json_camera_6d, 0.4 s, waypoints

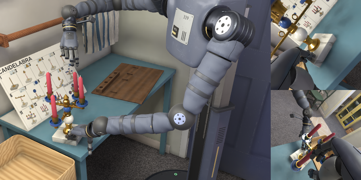R -276 -129 1345, -3 86 50, 12 50 -86, 23, tips 14 27 124, 25 63 127, 6 66 125, -10 40 66, -21 39 60. L -235 237 1296, -23 81 53, 69 52 -50, 96, tips 15 12 123, 21 -106 124, 4 -106 125, -13 -107 122, -28 -104 102. Base. Camera 882, 3 -87 -49
{"right": {"position": [-0.276, -0.129, 1.345], "rotation": [0.992, -0.040, 0.121, 0.125, 0.501, -0.857], "gripper": 0.023, "thumb": [0.014, 0.027, 0.124], "index": [0.025, 0.063, 0.127], "middle": [0.006, 0.066, 0.125], "ring": [-0.010, 0.040, 0.066], "little": [-0.021, 0.039, 0.060]}, "left": {"position": [-0.235, 0.237, 1.296], "rotation": [0.683, -0.253, 0.685, 0.693, 0.522, -0.498], "gripper": 0.096, "thumb": [0.015, 0.012, 0.123], "index": [0.021, -0.106, 0.124], "middle": [0.004, -0.106, 0.125], "ring": [-0.013, -0.107, 0.122], "little": [-0.028, -0.104, 0.102]}, "base": [0.000, 0.000, 0.000]}

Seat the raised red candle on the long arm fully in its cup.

{"right": {"position": [-0.269, -0.114, 1.308], "rotation": [0.991, -0.032, 0.126, 0.120, 0.607, -0.785], "gripper": 0.038, "thumb": [0.015, 0.020, 0.124], "index": [0.024, 0.074, 0.126], "middle": [0.007, 0.073, 0.125], "ring": [-0.010, 0.040, 0.066], "little": [-0.021, 0.039, 0.060]}, "left": {"position": [-0.235, 0.238, 1.296], "rotation": [0.683, -0.254, 0.685, 0.693, 0.519, -0.500], "gripper": 0.096, "thumb": [0.015, 0.012, 0.123], "index": [0.020, -0.106, 0.124], "middle": [0.004, -0.106, 0.125], "ring": [-0.013, -0.107, 0.122], "little": [-0.028, -0.104, 0.102]}, "base": [0.000, 0.000, 0.000]}
